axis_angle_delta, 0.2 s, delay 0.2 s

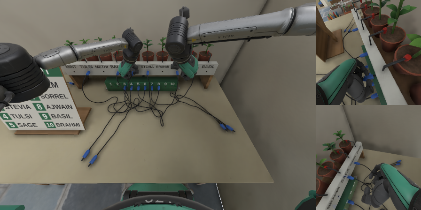R 566 -99 215, 57 26 -78, 0 -95 -31, 15, tips 17 26 106, 17 68 108, 6 43 74, -10 41 66, -21 39 60. L 656 140 127, 34 -29 -89, 5 -94 33, 2, tips 17 -34 106, 18 -57 108, 7 -45 63, -10 -43 56, -22 -42 51. Base. Head 0 43. Camera 136 0 490, 64 0 -77, 0 -100 0

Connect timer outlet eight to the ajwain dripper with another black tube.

right position: 0.0 0.0 0.0; thumb: 0.0 0.0 0.0; index: 0.0 0.0 -0.1; middle: 0.0 0.0 0.0; ring: 0.0 0.0 0.0; little: 0.0 0.0 0.0
left position: 0.7 -0.2 0.1; rotation: 0.08 -0.65 -0.75 0.1; gripper: 0.0; thumb: 0.3 -2.2 -1.3; index: 0.5 2.1 -1.5; middle: 0.0 0.0 0.0; ring: 0.0 0.0 0.0; little: 0.0 0.0 0.0
base: 0.0 0.0 0.0
